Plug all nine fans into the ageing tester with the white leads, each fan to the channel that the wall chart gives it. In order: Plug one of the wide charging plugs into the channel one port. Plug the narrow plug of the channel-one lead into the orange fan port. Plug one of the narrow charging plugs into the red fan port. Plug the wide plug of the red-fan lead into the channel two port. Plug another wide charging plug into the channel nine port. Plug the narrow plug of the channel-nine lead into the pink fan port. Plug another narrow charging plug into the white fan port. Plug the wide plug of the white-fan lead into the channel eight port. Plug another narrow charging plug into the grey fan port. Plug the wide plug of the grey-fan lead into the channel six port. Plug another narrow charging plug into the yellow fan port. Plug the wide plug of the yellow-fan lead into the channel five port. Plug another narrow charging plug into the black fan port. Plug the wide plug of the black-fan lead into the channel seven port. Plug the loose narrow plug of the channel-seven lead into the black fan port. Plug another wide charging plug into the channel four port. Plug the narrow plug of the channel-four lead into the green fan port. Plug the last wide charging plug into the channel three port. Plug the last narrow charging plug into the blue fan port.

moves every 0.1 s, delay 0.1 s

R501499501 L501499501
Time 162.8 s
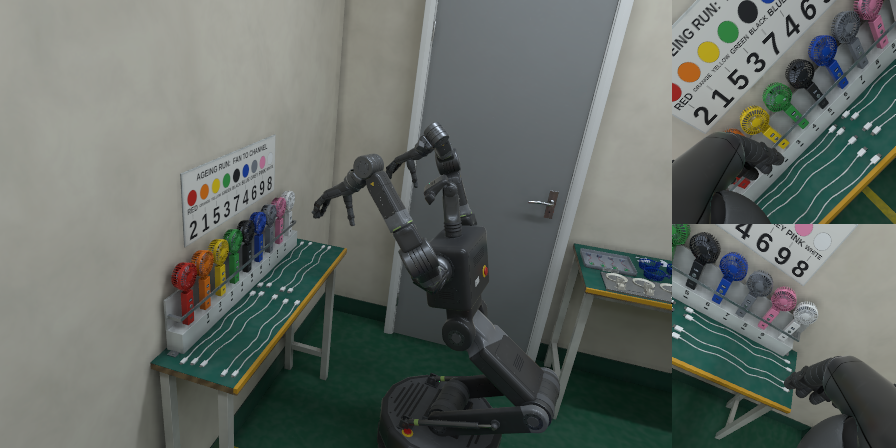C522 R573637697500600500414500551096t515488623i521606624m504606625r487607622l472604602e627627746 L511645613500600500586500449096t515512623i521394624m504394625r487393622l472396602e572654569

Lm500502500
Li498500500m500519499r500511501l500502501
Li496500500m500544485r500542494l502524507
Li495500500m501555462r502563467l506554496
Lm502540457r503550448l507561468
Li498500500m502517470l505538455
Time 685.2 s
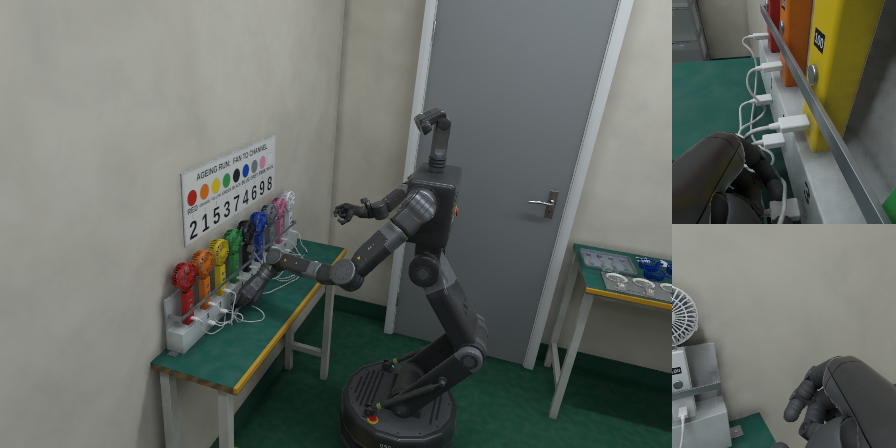C522 R516716786426566490458466584009t517530606i518564608m506543574r490540566l479539559e616671822 L424749646443581517524496597004t515466606i518440609m506455563r490457556l478458551e524701623

L491499504500498501500
L492498504
L493498503500499500500
hold
hold
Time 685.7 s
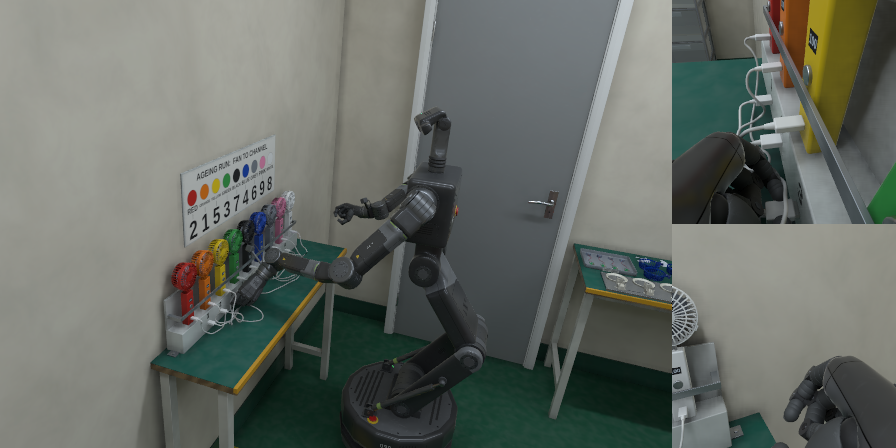C522 R516716786426566490458466584009t517530606i518564608m506543574r490540566l479539559e616671822 L423749647442580515521497598004t514466606i518440609m506455563r490457556l478458551e523700625

hold
L497499502
hold
L496499502
L495499503499500500500
L494499503
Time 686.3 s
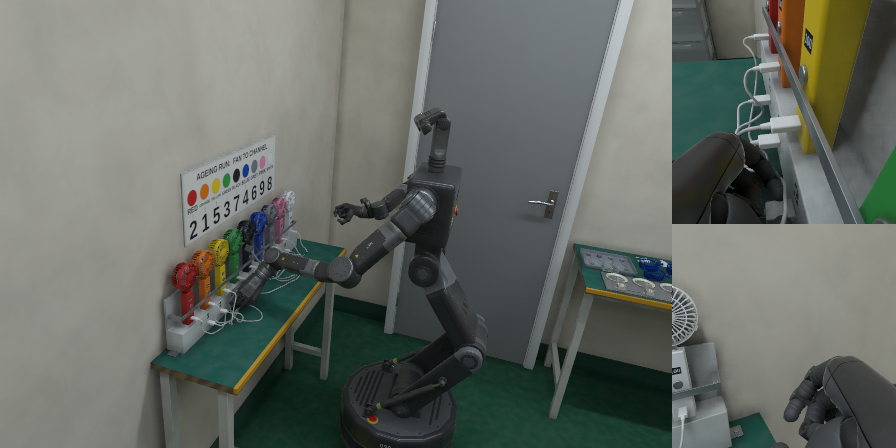C522 R516716786426566490458466584009t517530606i518564608m506543574r490540566l479539559e616671822 L422749647443581514521497598004t514466606i518440609m506455563r490457556l478458551e523700626

L494499503499500501500
hold
hold
L497499502499501501500
L500499501498503501500
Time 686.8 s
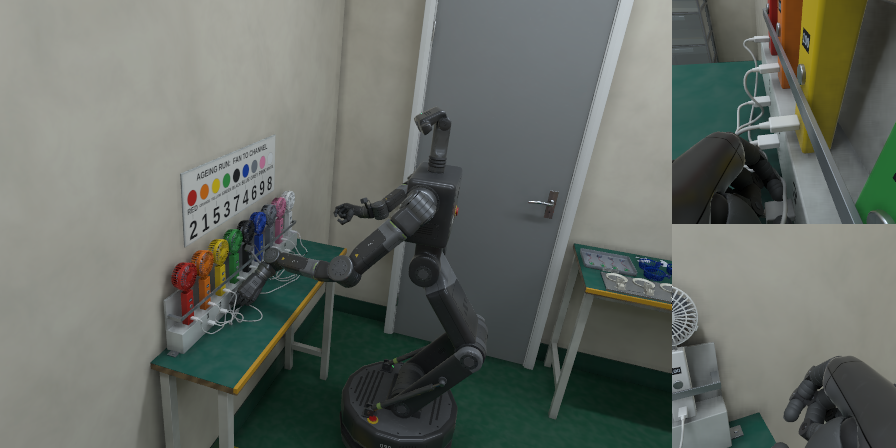C522 R516716786426566490458466584009t517530606i518564608m506543574r490540566l479539559e616671822 L422749647442580513520499598004t514466606i518440609m506455563r490457556l478458551e522700627

L502499500498504501500
L504499499498504500500
L503500500
L501500500499501500500t504482490i504519487r500500499l500500499
Lt503480488i504521486
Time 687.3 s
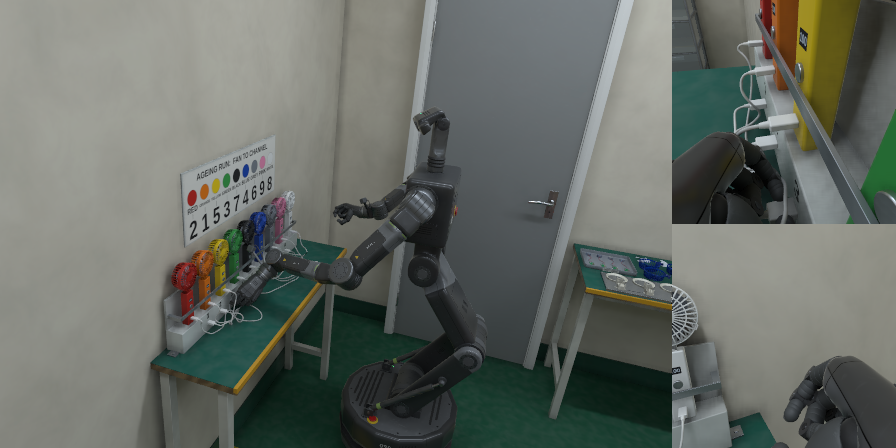C522 R516716786426566490458466584009t517530606i518564608m506543574r490540566l479539559e616671822 L422749647442580514525502597004t517467606i518440609m506455563r490457556l478458551e524701625

hold
Lt503484491i504517489m500500499
Lt502488494i502513492r500499499
L501499500t502490496i502511494
hold
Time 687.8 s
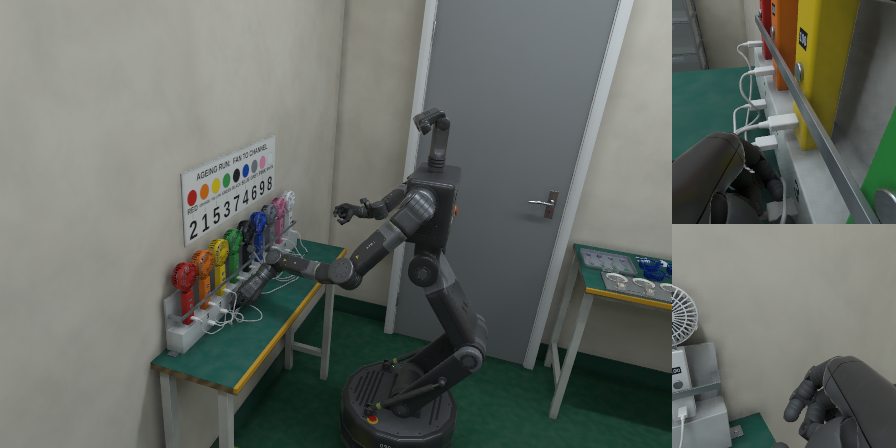C522 R516716786426566490458466584009t517530606i518564608m507543574r490540566l479539559e616671822 L422749647442580514526502597004t517467606i518440609m506455562r490457555l478458550e524701625

Lt502491496r500500501
Lt501495498i501506496m500501504r500502504l501501501
Lt501501499i500498498m500500507r500504505l501501504
Lt501505501i500494499m500501508r500501506l501502506
Lt500506501i499493499m500500506r500501504
Lm500501505
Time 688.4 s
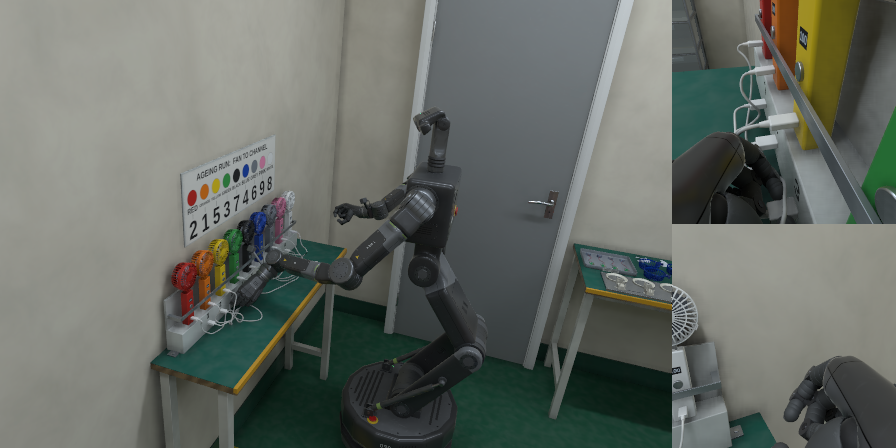C522 R516716786426566490458466584009t517530606i518564608m506543574r490540566l479539559e616671822 L423749647442580514526502597007t517469606i518438608m507455569r490459560l478459554e524701625

Lt500501500i500498500m500501504r500500502l500500502
Lt500500499r500500502
L502498499i500501500l500500502
L508496497500502500500r500500502
L515493494501504500500e509501478
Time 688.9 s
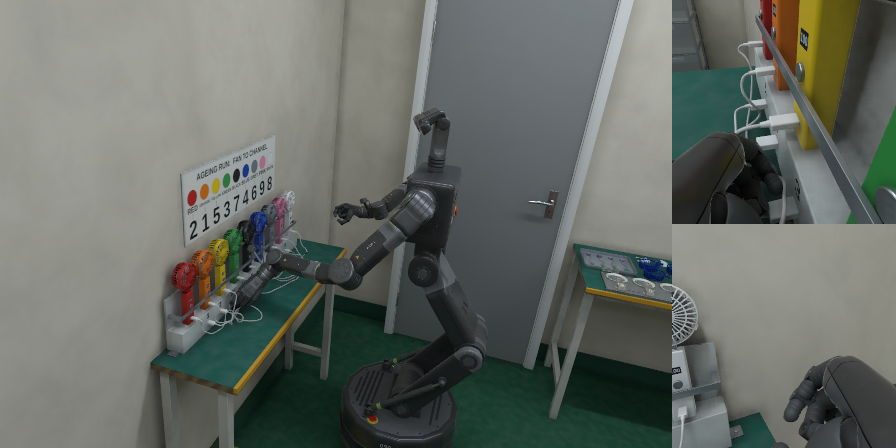C522 R516716786426566490458466584009t517530606i518564608m506543574r490540566l479539559e616671822 L423749647442580514526502597012t517472606i517434608m506457574r490459564l478460558e524701624

L522489491501505499500r500500502l500501501e514501468
L526487490501507499500
L527487489500512498500
L526486490500516497500l501500500
L526484491499519497500
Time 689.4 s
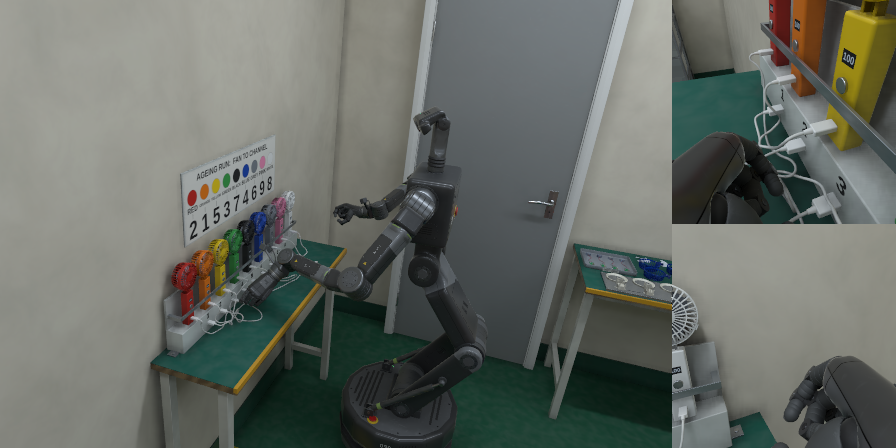C522 R516716786426566490458466584009t517530606i518564608m506543574r490540566l479539559e616671822 L434743643446581522539501592012t517473606i517434608m506457574r490459566l478461560e531701609

L527485494499519497500
L527487501499517498500e513482465
L527489512499512498500
L527493529500501500500
L526497543501491501500
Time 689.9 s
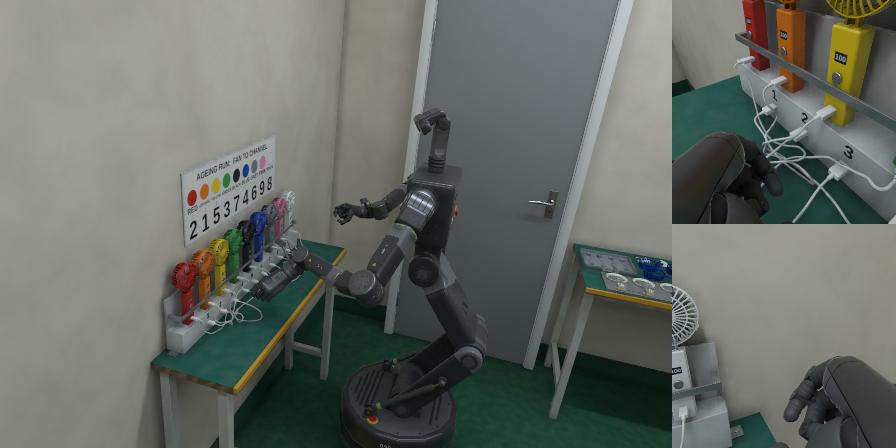C522 R516716786426566490458466584009t517530606i518564608m507543574r490540566l479539559e616671822 L448737644456584533562501579012t517473606i517434608m506457574r490459566l479461559e539694591

L525500552501486502500
L523500554501486502500e493528553
L522501553501486502500e493523555
L520501553501487502500e494519558
L516502554501487502500e495515562
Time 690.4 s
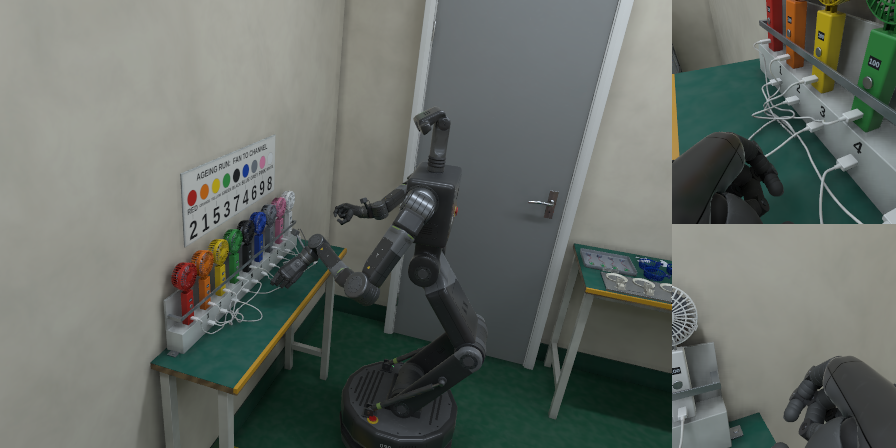C522 R516716787426566490458466584009t517530606i518564608m507543574r490540566l479539559e616671822 L460737669447581524542501591012t517473606i517434608m506457574r490459566l479461559e538707612

L509502554501490501500e493509562
L498502552e490502556
L490502545e489496546
L489501532
L492501519
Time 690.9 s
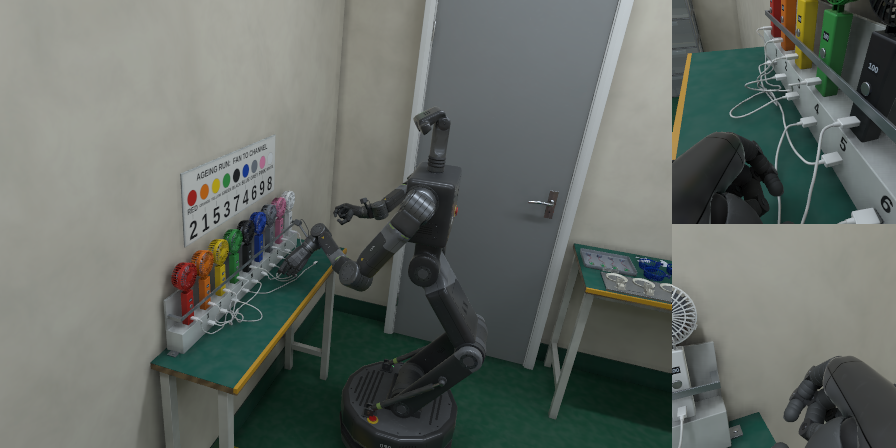C522 R516716787426566490458466584009t517530606i518564608m506543574r490540566l479539559e616671822 L461738695444581519532501595012t517473606i517434608m506457574r490459566l479461559e534711640

L496500507
L499499502
hold
L500499499
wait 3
L500500498
hold
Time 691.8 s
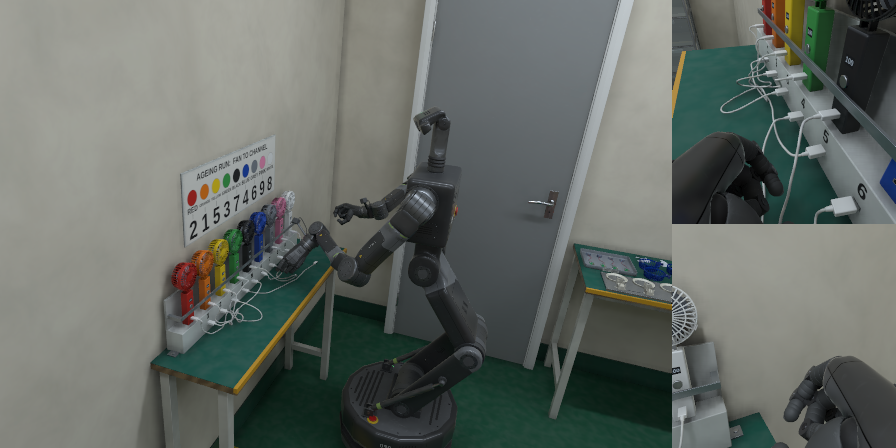C522 R516716787426566490458466584009t517530606i518564608m507543574r490540566l479539559e616671822 L459739698444581519532500595012t517473606i517434608m507457574r490459566l479461559e533709645

hold
hold
L494503500
L488507502
L480511505
L475514507
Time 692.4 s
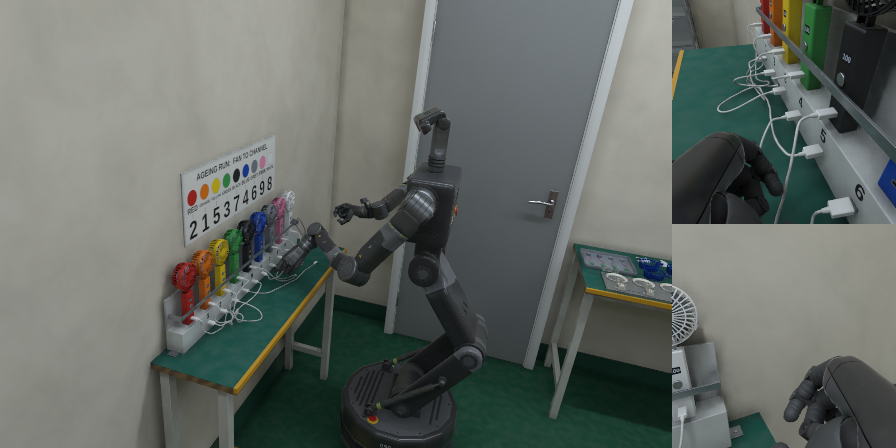C522 R516716787426566490458466584009t517530606i518564608m507543574r490540566l479539559e616671822 L457740698444581519532500595012t517473606i517434608m507457574r490459566l479461559e532709646

L477513506
L482510504
L489508502
L493507501500499500500
L495507500
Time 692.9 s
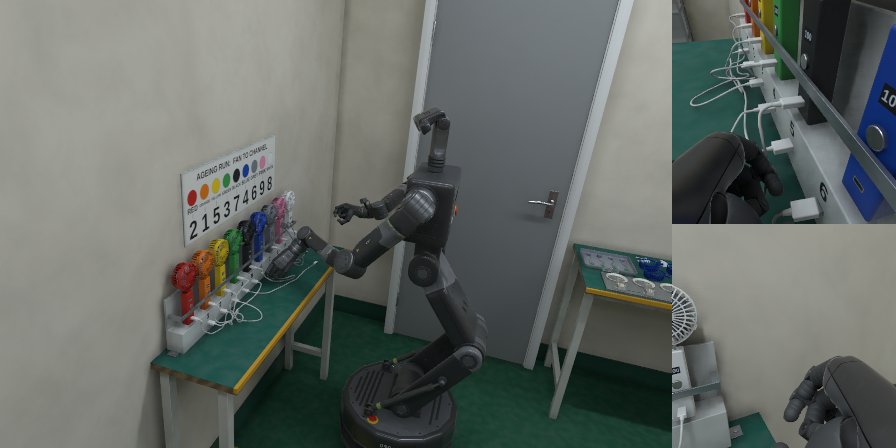C522 R516716787426566490458466584009t517530606i518564608m507543574r490540566l479539559e615671822 L447746702444581519532500595012t517473606i517434608m507457574r490459566l479461559e529705653

L494507500500499500500
L494507500
L495506501501499501500
L497504500
L499501499500499500500
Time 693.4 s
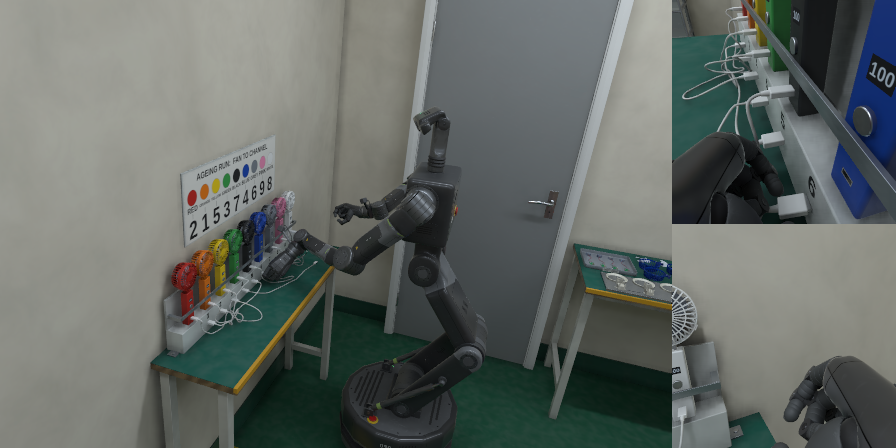C522 R516716787426566490458466584009t517530606i518564608m506543574r490540566l479539559e615671822 L444750702443580518531500595012t517473606i517434608m507457574r490459566l479461559e528704657

hold
L501499499
Lm500499500
hold
hold
L501499500
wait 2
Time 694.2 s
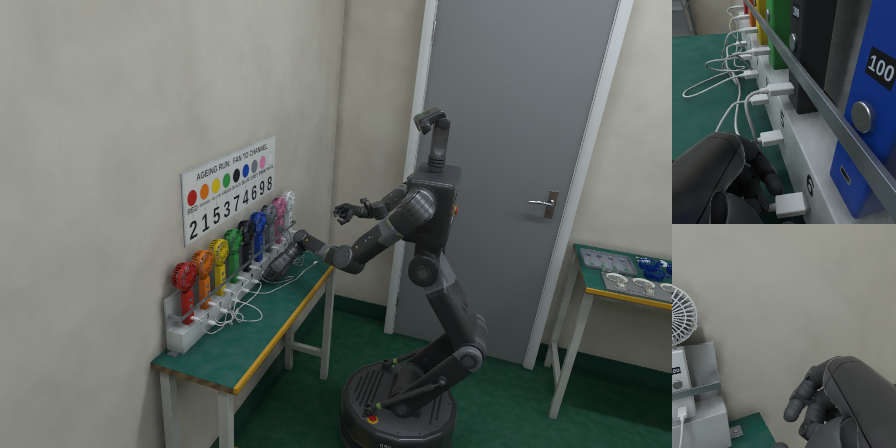C522 R516716787426566490458466584009t517530606i518564608m506543574r490540566l479539559e615671822 L444751702443581517530500595012t517473606i517434608m507456574r490459566l479461559e528704658

hold
L499499498502506505500t500495500i500505500
L499499497504511509500e504510473
L500500496503509507500i500505500
Li500501500
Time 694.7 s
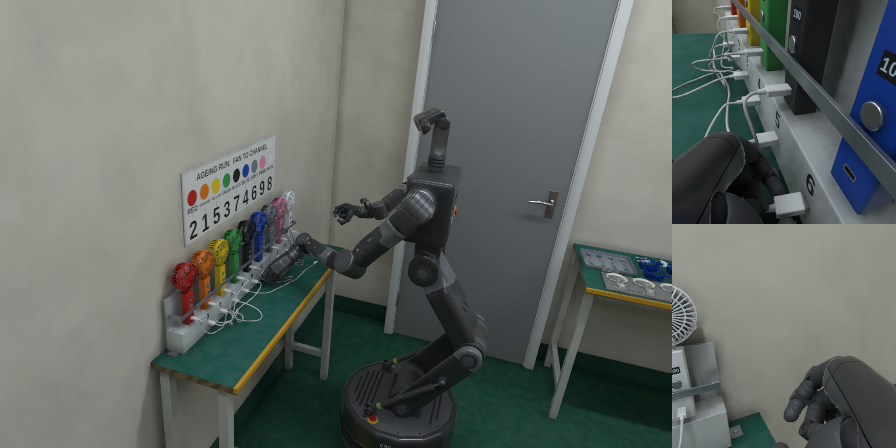C522 R516716787426566490458466584009t517530606i518564608m506543574r490540566l479539559e615671822 L444751702439576525538500592006t517469606i518438608m507456574r490459566l479461559e529706653

Lt500499500i500499500
L500499500500499499500t501500499i501504498r500500499
L500498502498494496500t501492495i502512494m500500498r500500497l500500498
L501497503497490492500t502484491i504518490m500500497
L500496504499491493500t502482490i504518489m500500497r500500497l501500497
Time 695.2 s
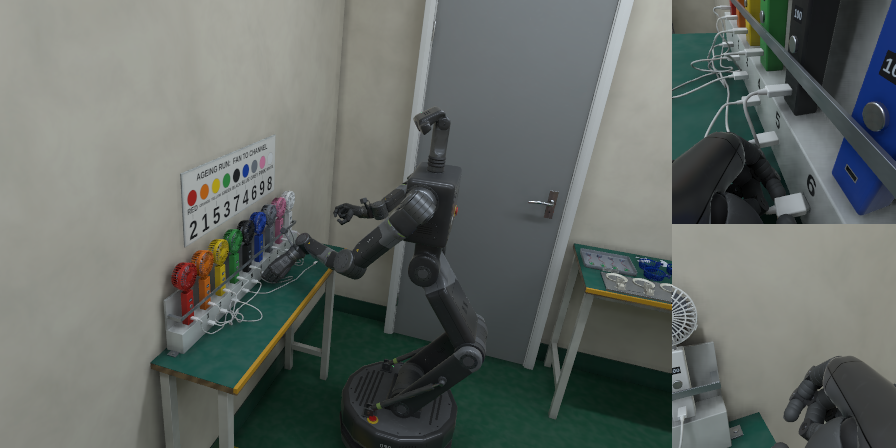C522 R516716787426566490458466584009t517530606i518564608m506543574r490540566l479539559e616671822 L444750702441577522535500594004t518467605i518441607m507456572r490459565l479461558e529706653

L498497503502494496500m500500497r500500497
L496498502503497498500i504519489m500500497l501499497
L495498502504498499500m500500497r500500497
L494498502504498499500m500500497l500500498
L493497502503498499500m500500497r499500497l500500498
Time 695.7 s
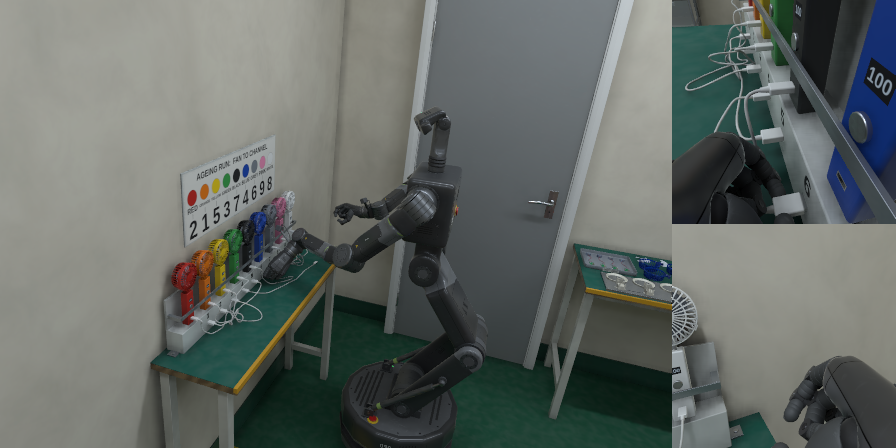C522 R516716786426566490458466584009t517530606i518564608m506543574r490540566l479539559e615671822 L444750703444581519526495596002t516466605i518440608m507456568r491459560l480460554e527703659

L494497502502498500500
Lm500500497r500499497l500499498
hold
hold
L497498500500502500500m500499499r499499499l500499499
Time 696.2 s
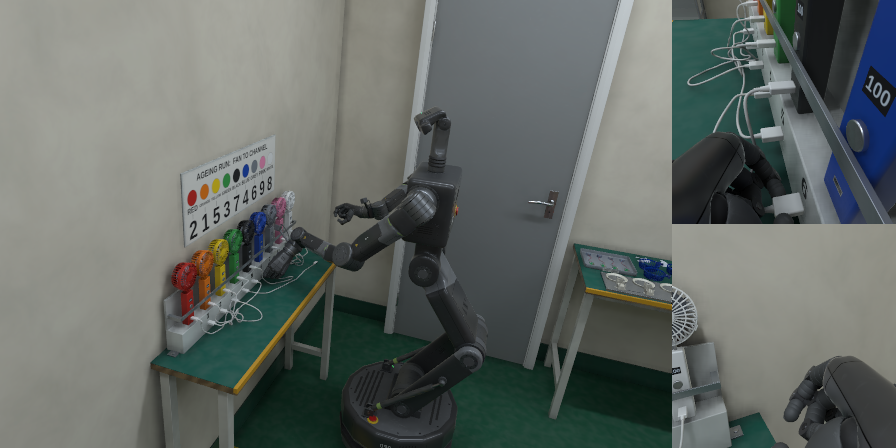C522 R516716786426566490458466584009t517530606i518564608m507543574r490540566l479539559e616671822 L443750703444581520524493597002t516466605i518440608m507456564r490459557l479459552e527702660

L499498500499504501500
L502499499498504501500
L503499499498504501500
L502499499
L500499500
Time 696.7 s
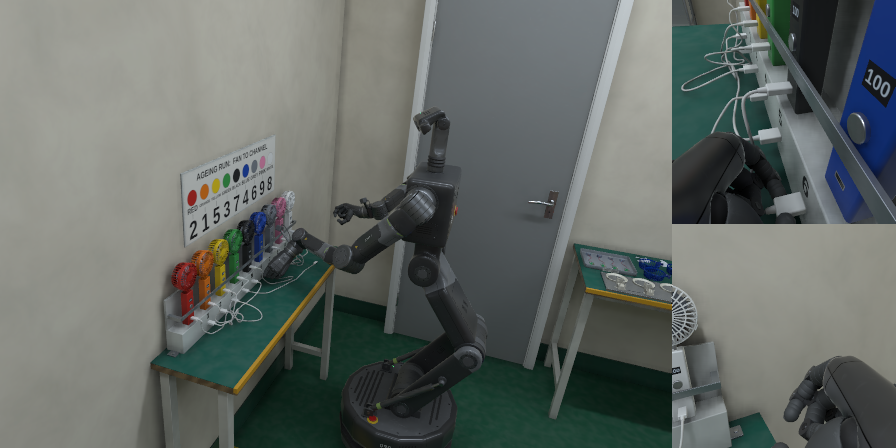C522 R516716787426566490458466584009t517530606i518564608m507543574r490540566l479539559e615671822 L444750703444580521529496596003t518466606i518441608m507455563r490458556l478459551e528703658

hold
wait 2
Lt501486494i503514492r500499500
Lt500495498i501505498
Lt500501500i500500501r500501500
Lt500502500i500499500r500501500
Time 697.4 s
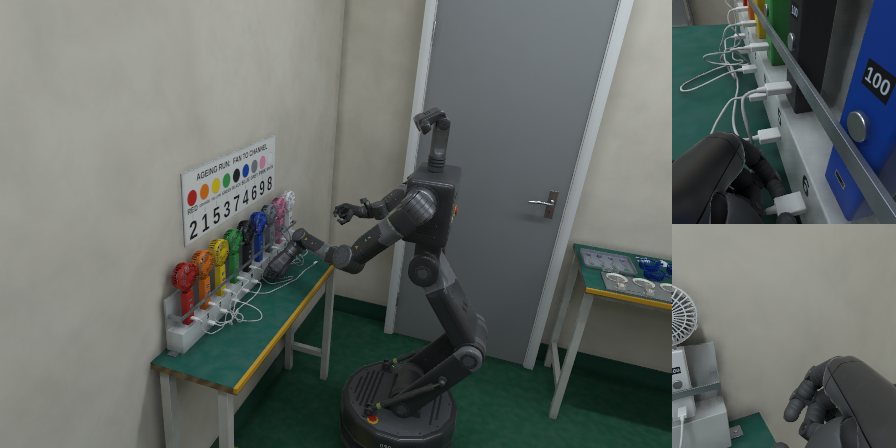C522 R516716787426566490458466584009t517530606i518564608m507543574r490540566l479539559e616671822 L444750703444580521529496595003t518466606i518441608m507455563r490458556l478459551e528703658

Lt500502500i500499499
Lt501503500i500498499
Lt500505500i499495500m500501502r500500501l500501501
Lt500503500i499495500m500501505r500501502l501503503
Lm500502507r500501506l500502505
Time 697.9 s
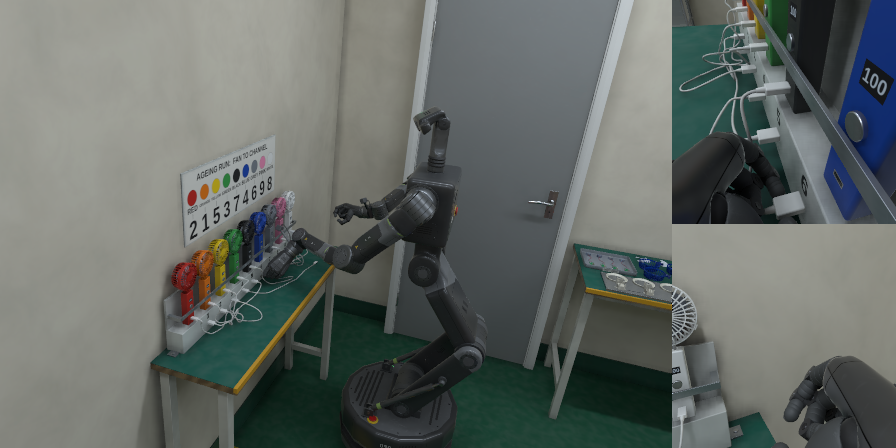C522 R516716787426566490458466584009t517530606i518564608m507543574r490540566l479539559e616671822 L443750704444580521530496595009t518470606i518437608m507455563r490459557l478459551e528703658

Li500499499m500501507
L502499498m500500506l500500502
L507496496499501500500i500501500r500500502l501500502
L513493494498501501500r500500502
L520490492497502501500r500500502l501500502
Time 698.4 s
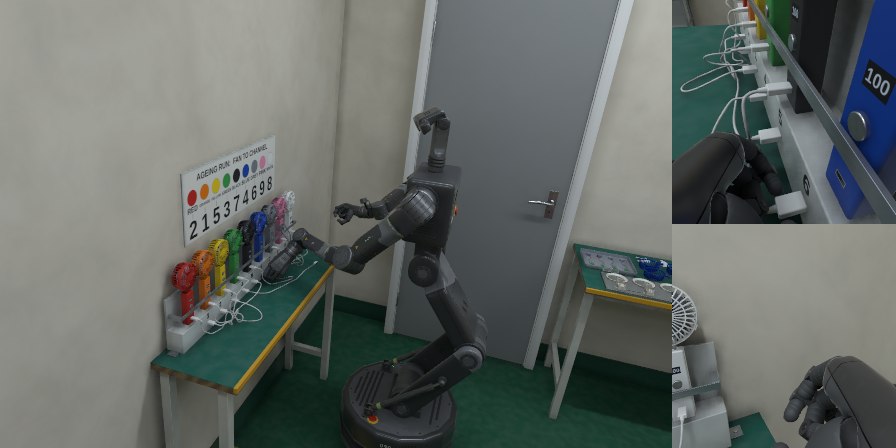C522 R516716787426566490458466584009t517530606i518564608m507543574r490540566l479539559e615671822 L444750703444580521530496595012t518472606i517434607m507457573r490460563l478461556e528704657

L525487491497503501500m499500501r500500502l500500502e508511477
L525486490498508500500r500500502
L524486490498514498500
L523485491498518497500l500500501
L524484493498519497500
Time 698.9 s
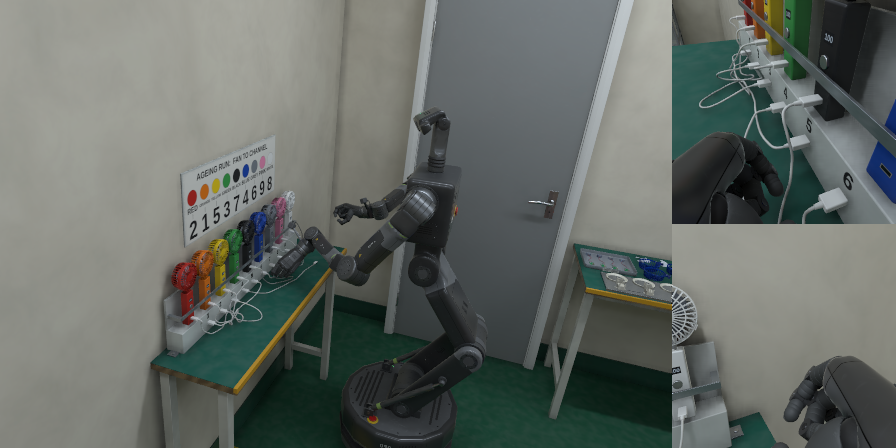C522 R516716787426566490458466584009t517530606i518564608m506543574r490540566l479539559e615671822 L456744699447581523541500591011t518472606i517434608m506457574r490460566l478461559e532709644

L523485497499519498500
L522488502499520498500e501497472
R500499499 L518492507497520498500e498495478
L515495511496519498500e496495485
L514497514495519498500
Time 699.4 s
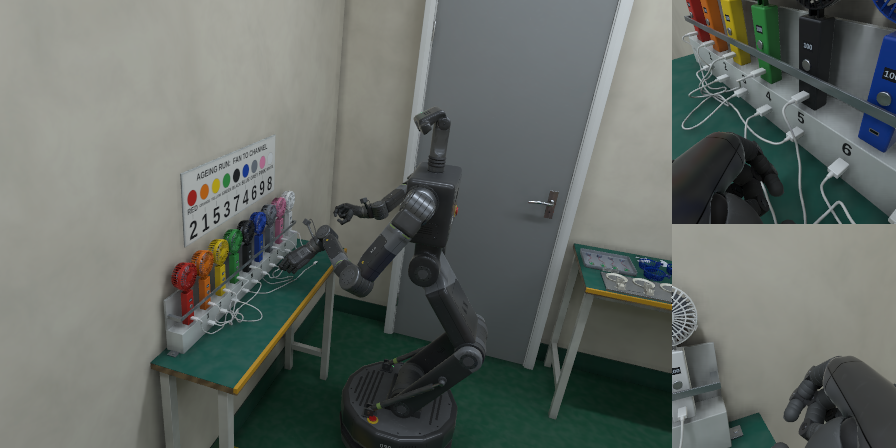C522 R516716787426566490458466584009t517530606i518564608m506543574r490540566l479539559e616671822 L468737699460584536569501572011t518472606i517434608m506457574r490460566l478461560e534709628

L513498517495520499500
L513498519496520499500
L513499521496519499500
L513500522496519499500
L513500522495519499500e491493502
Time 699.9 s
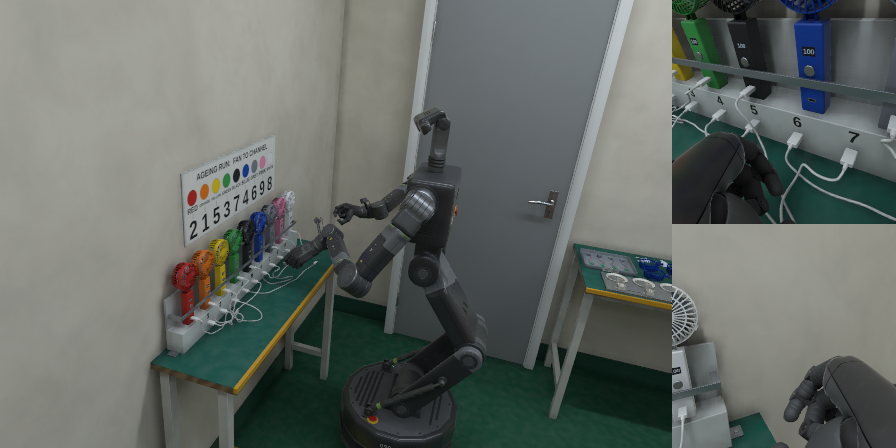C522 R516716786426566490458466584009t517530606i518564608m507543574r490540566l479539559e615671822 L475737709475588540589505545011t518472606i517434608m506457574r490460566l478461560e532708626

L513500522495520499500
L512499522495520499500
L512501521496520498500
L512500521496519498500
L511501520496519499500
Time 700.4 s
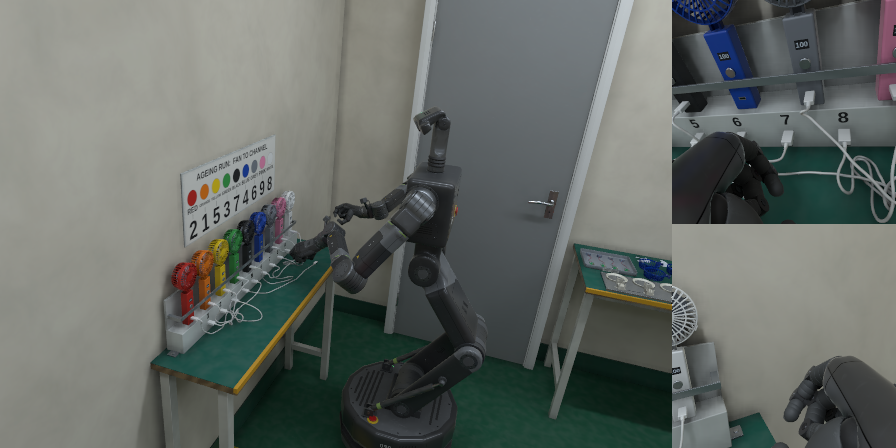C522 R516716787426566490458466584009t517530606i518564608m507543574r490540566l479539559e615671822 L482738720490592538599505512011t518472606i517434608m506457574r490460566l478461560e527704627

L511502520496519499500
L512506523495519499500e489491511
L513510528495519499500
L512514530496519499500
L511517528497517498500
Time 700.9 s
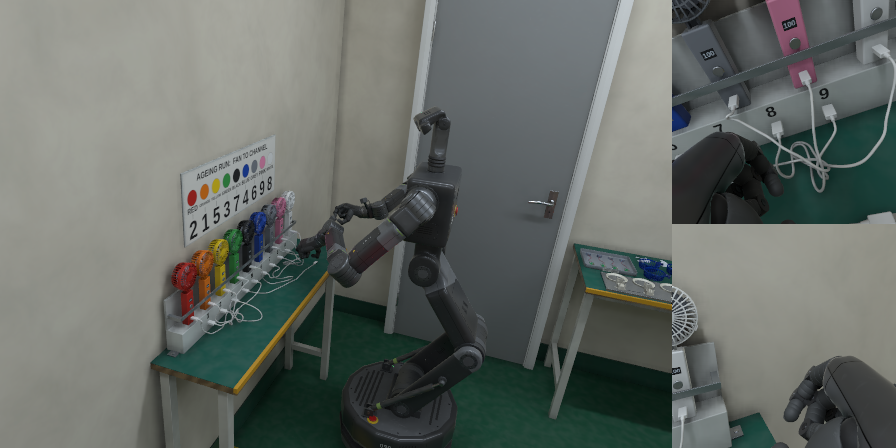C522 R516716786426566490458466584009t517530606i518564608m506543574r490540566l479539559e615671822 L488740732504595530598503479011t518472606i517434608m506457574r490460566l478461560e523701633

L508514521498513498500
L505509512498509499500
L502503504
L501500501
hold
